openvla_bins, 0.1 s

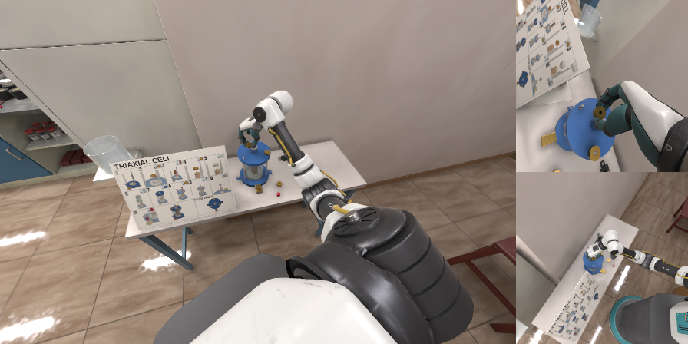R -35 -115 711, 0 64 77, -87 -38 31, 20, tips 15 30 124, 24 65 125, 6 65 125, -10 42 56, -22 42 51. Base. Head -35 50. Camera 714, 0 -64 -77

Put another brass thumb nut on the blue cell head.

124 134 131 126 126 126 16 128 128 128 128 128 128 128 128 128 128 128 128 128 128 128 128 128 128 128 128
